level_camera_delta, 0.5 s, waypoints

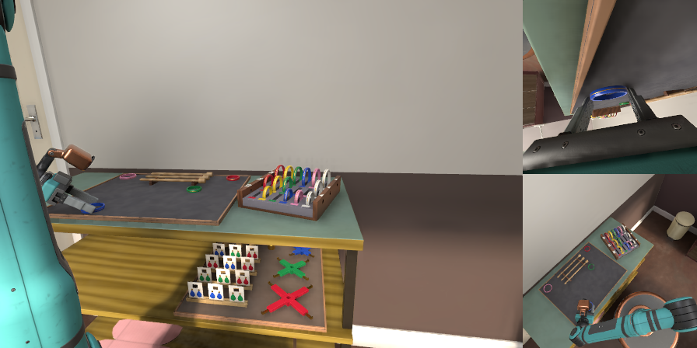R -497 290 770, 72 62 32, -40 0 92, 61. Camera 314, -1 27 96, 100 3 0

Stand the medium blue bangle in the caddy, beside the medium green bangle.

R517481502500500500498
